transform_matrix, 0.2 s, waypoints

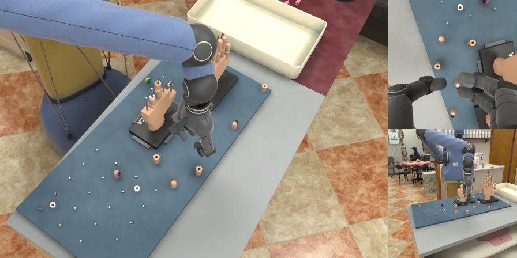R 832 -31 128, -1 0 -100, -100 3 1, 20, tips 0 -22 159, 15 21 160, -15 21 160. Camera 1225 -416 1101, -37 36 -85, 63 78 6
matrix: -0.034 -0.999 -0.011 0.832 -0.999 0.034 -0.001 -0.031 0.002 0.011 -1.000 0.128; gripper: 0.020; thumb: 0.000 -0.022 0.159; index: 0.015 0.021 0.160; middle: -0.015 0.021 0.160

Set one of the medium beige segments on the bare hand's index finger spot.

matrix: -0.100 -0.995 0.002 0.879 -0.995 0.100 -0.002 -0.038 0.002 -0.002 -1.000 0.068
